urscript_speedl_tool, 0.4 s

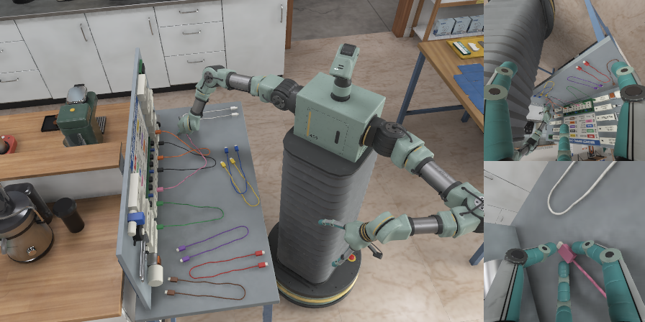R -371 1471 1576, -34 71 62, 35 71 -62, 28, tips 0 -22 147, 20 10 147, -19 10 146. L 285 1206 710, -41 85 34, -23 27 -94, 142, tips 0 82 147, 71 -41 147, -71 -41 147. Base. Camera 1491, -3 74 67, 100 4 0

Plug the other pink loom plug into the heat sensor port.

speedl(in_tool([0.001, 0.004, 0.007, 0.00, 0.00, 0.00]), a=5) # right
rq_move(255) # right
set_thumb([0.000, 0.036, -0.020]) # right
set_index([-0.045, -0.027, -0.031]) # right
set_middle([0.044, -0.026, -0.030]) # right
speedl(in_tool([0.000, 0.000, 0.000, 0.00, 0.00, 0.00]), a=5) # left
rq_move(0) # left
set_thumb([0.000, 0.000, 0.000]) # left
set_index([0.000, 0.000, 0.000]) # left
set_middle([0.000, 0.000, 0.000]) # left
set_base([0.000, 0.000, 0.000])
